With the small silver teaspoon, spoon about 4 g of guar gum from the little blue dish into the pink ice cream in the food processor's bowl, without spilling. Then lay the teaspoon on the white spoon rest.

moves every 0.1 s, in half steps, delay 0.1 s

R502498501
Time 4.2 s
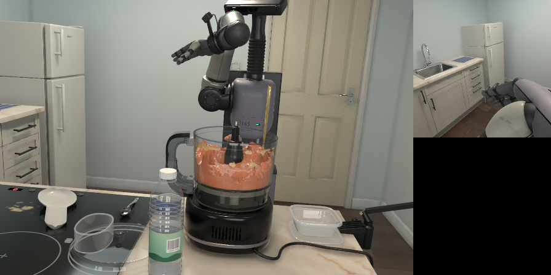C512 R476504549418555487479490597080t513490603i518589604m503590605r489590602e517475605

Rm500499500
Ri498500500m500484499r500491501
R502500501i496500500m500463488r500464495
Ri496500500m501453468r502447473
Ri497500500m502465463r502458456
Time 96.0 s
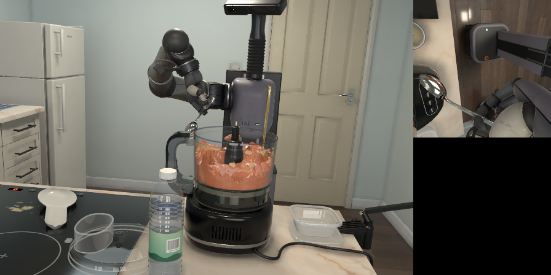C512 R498538504560561449494567574000t515532590i516542591m505537553r492537547e463525575

R461540504496454518500e506478502
R461542504496454518500e506478500
R461540502498452518500e513478498
R461540502498452518500e514484496
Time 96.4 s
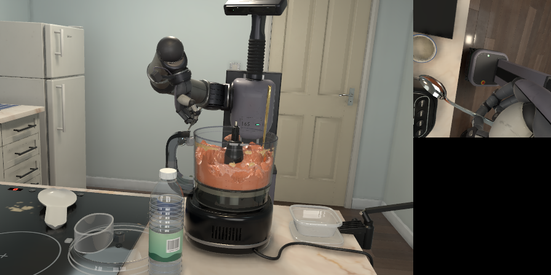C512 R492546505565567465468567567000t515532590i516542591m505537553r492537547e464521576

R461540502498452518500e513492493
R463540503496454518500e508494494
R466540502496452518500
R466538500496452518500
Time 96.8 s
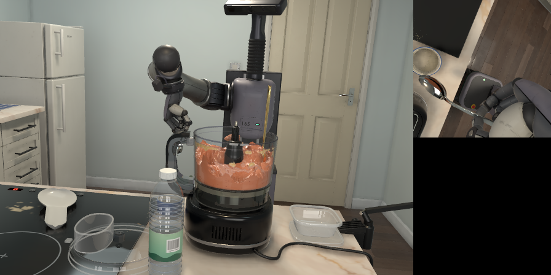C512 R485553505566573482445563555000t515532590i516542591m505537553r492537547e466520575

R471538499497452516500
R473536498498452514500t503507497
R474534496498452512500
R477534495498450512500
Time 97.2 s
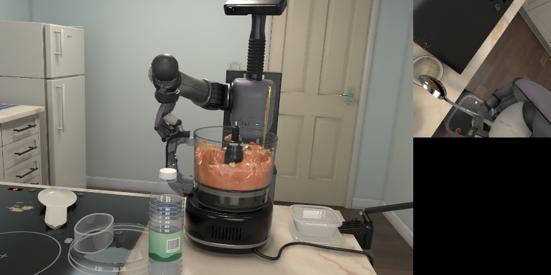C512 R480559505563578499427559536000t516531590i516542591m505537553r492537547e467521573

R477534493498450512500
R479534493498450512500
R479534493498452512500
R479532493498452512500
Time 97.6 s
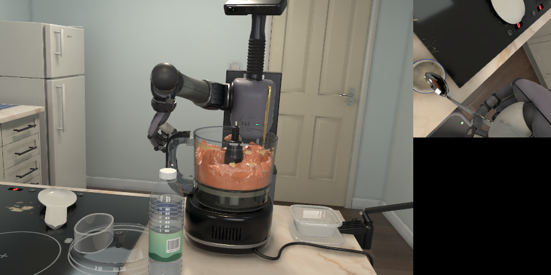C512 R476565505555582515417554513000t516531590i516542591m505537553r492537547e469523571

R478528491498450512500
R478524489498450512500
R478520485499450510500
R478518485499452510500
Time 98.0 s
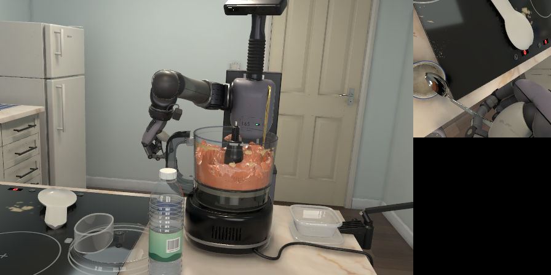C512 R472570503544585529413549489000t516531590i516542591m505537553r492537547e471525570

R478518483499452510500
R478518483498450512500t500507497
R478516483499450510500
R480514485499452510500
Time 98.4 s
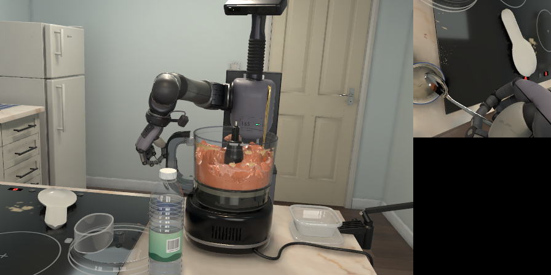C512 R467573500529587539417544464000t515531590i516542591m505537553r492537547e473527568

R487508489499466508500
hold
hold
R502498501
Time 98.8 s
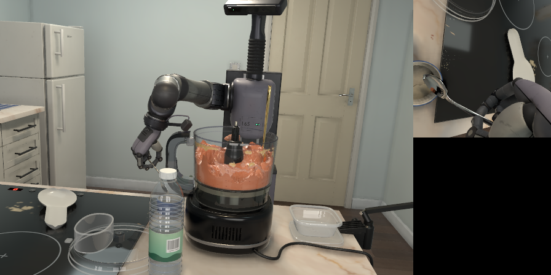C512 R465575499520588542422541452000t515531590i516542591m505537553r492537547e474527568

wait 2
R500512500501498498500
R499526497501496496500
R499540496501492496500
R499544496501492496500
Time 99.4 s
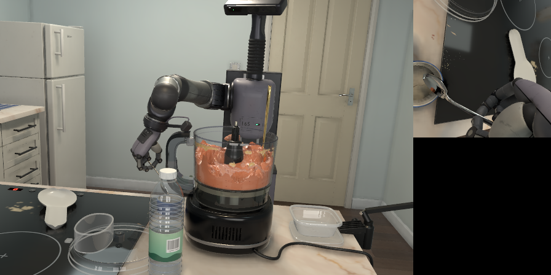C512 R464577498521588543423542451000t515531590i516542591m505537553r492537547e475529567

R501542498501494496500
R501536498501496496500
R503530499501492496500
R503522499501488498500
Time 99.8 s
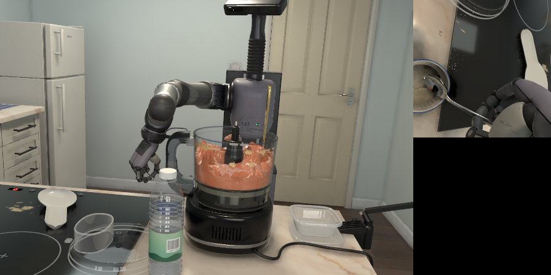C512 R464584498521587545426544449000t515531590i516542591m505537553r492537547e476533566

R505514497499478496500
R503508497500470494500
R504508493497462489500
R504508493494460486500
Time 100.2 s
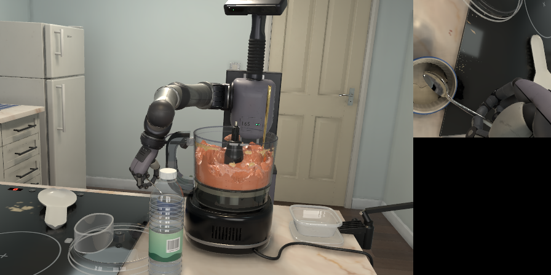C512 R464587497518586547434546440000t515531590i516542591m505537553r492537547e475534566

R506508494492464485500
R506506495494470486500
R507504498497478489500
R509502499499484491500
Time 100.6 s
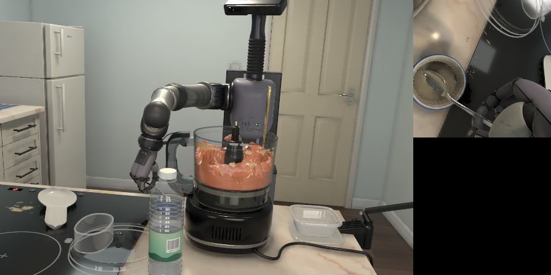C512 R465589496515586548452549427000t515531590i516542591m505537553r492537547e473535567

R510502503501490492500
R506502506501496490500
R503500509502506488500
R502500513501516484500
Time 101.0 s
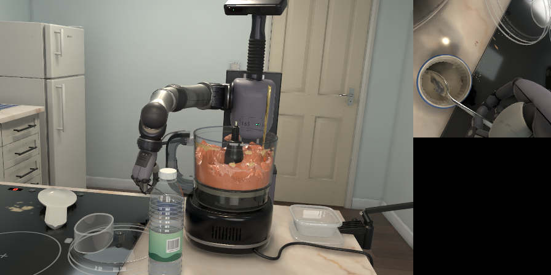C512 R466590496517585549458552425000t515531590i516542591m505537553r492537547e473536567

R501500517504526480500
R502502520505534477500
R504502520508538475500
R504502520508540475500
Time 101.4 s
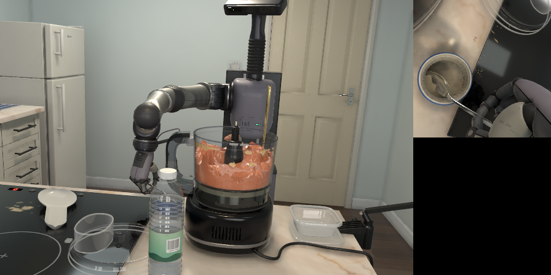C512 R466590498534581547454558433000t515531590i516542591m505537553r492537547e470537569

R504502520510540476500
R507502519512538475500
R509502519512538475500
R509502518513538473500
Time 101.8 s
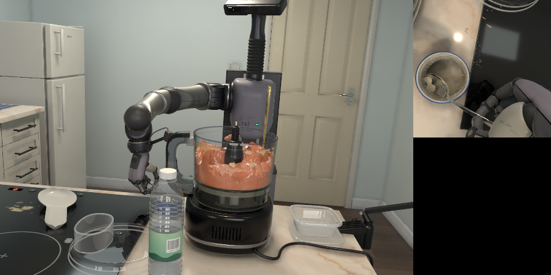C512 R467590501555572542450568447000t515531590i516542591m505537553r492537547e468539570

R512502516513538473500
R510500516511538472500
R512498516508540473500
R514496515508540475500
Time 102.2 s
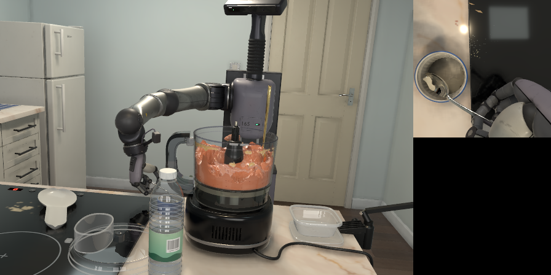C512 R470591503573560532452579463000t515531590i516542591m505537553r492537547e464541573

R515494517505542477500
R518494516503542476500
R518494516502542475500
R517492514500542475500
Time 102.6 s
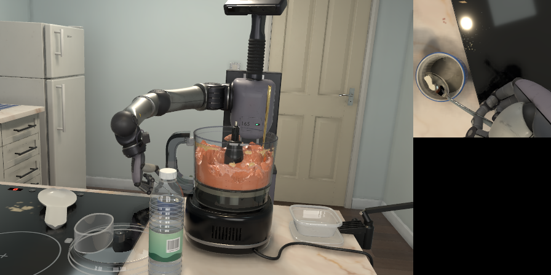C512 R472590505586548515456587477000t515531590i516542591m505537553r492537547e455542580

R517488512495542475500
R518486508491540476500
R518484508486540477500
R519484506486538477500
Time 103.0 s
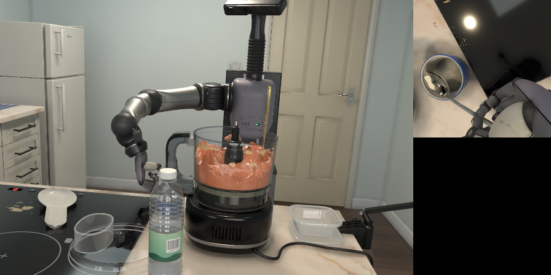C512 R475588505593536493464592484000t515531590i516542591m505537553r492537547e447543590

R517482507486538479500
R517484505488534479500
R513488506490524486500
R508492502494512492500
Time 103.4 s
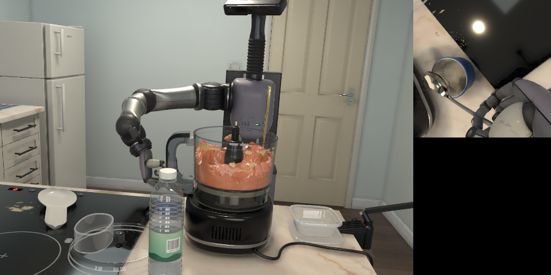C512 R478585505593523471472594484000t515531590i516542591m505537553r492537547e442544599

hold
hold
hold
hold
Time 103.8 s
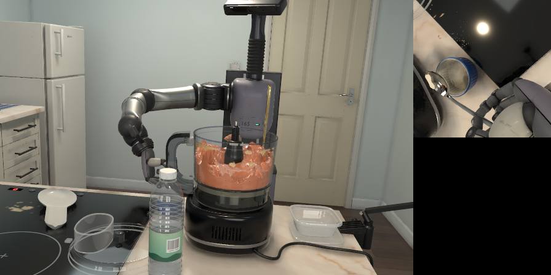C512 R478584505592520467473595483000t515531590i516542591m505537553r492537547e442544600

hold
hold
R502500501
R500500500
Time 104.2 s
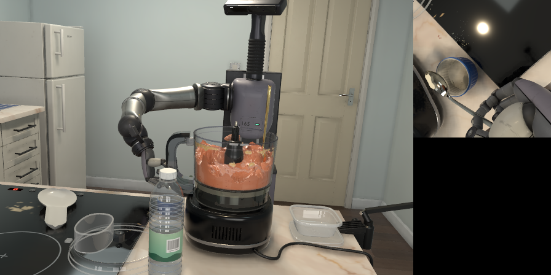C512 R478585505592520468473595483000t515531590i516542591m505537553r492537547e442544600

hold
hold
hold
R512490502494510492500
R521482500491522482500
